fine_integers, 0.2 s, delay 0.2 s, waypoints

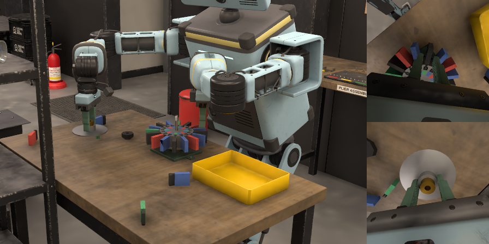R 515 -232 87, 0 0 -100, 79 61 0, 39. L 228 27 110, 0 -1 -100, 69 73 0, 22. Base. Camera 1363 1268 682, -61 -72 -32, -77 64 2
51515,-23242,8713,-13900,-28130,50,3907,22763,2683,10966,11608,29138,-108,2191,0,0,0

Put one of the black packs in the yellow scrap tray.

55099,-26479,5321,-13795,-28240,-18,2911,22760,2731,10926,11512,29191,-1,2191,-33,-28,-1
